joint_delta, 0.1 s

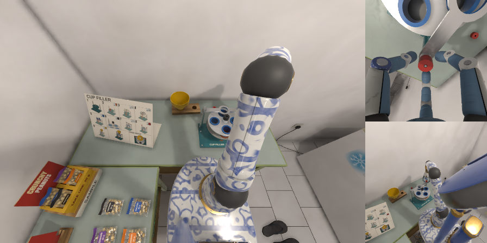R joints 2 27 -32 93 16 64 -43, 486 -209 226, 0 1 -100, 100 7 0, 37, tips 0 -27 147, 23 13 147, -23 14 146. Torso joints 589. Base. Camera 12 152 757, 57 0 -82, 1 -100 0

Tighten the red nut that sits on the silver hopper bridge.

R546488565501466493251494t500506500i495497500m504497500 B500500500
